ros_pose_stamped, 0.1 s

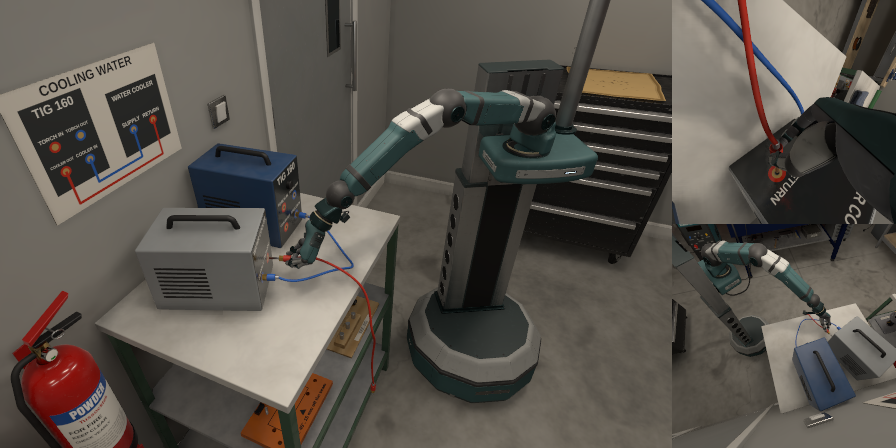R 318 -744 931, -37 -71 -60, 90 -10 -43, 4, tips 16 34 124, 16 60 125, 7 45 63. Base. Camera 1254 -654 1725, -81 4 -59, 7 100 -3
pose: {position: {x: 0.3182, y: -0.7441, z: 0.9306}, orientation: {x: 0.605, y: 0.659, z: -0.430, w: 0.117}}
gripper: {position: 0.0037}
thumb: {thumb_x: 0.0156, thumb_y: 0.0336, thumb_z: 0.1241}
index: {index_x: 0.0156, index_y: 0.0600, index_z: 0.1251}
middle: {middle_x: 0.0066, middle_y: 0.0447, middle_z: 0.0628}
base: {forward: 0.0000, left: 0.0000, turn_left: 0.000}

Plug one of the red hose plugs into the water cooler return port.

pose: {position: {x: 0.3182, y: -0.7441, z: 0.9307}, orientation: {x: 0.605, y: 0.660, z: -0.429, w: 0.118}}
gripper: {position: 0.0000}
thumb: {thumb_x: 0.0185, thumb_y: 0.0695, thumb_z: 0.1062}
index: {index_x: 0.0226, index_y: 0.0240, index_z: 0.1050}
middle: {middle_x: 0.0065, middle_y: 0.0442, middle_z: 0.0630}
base: {forward: 0.0001, left: 0.0000, turn_left: 0.000}
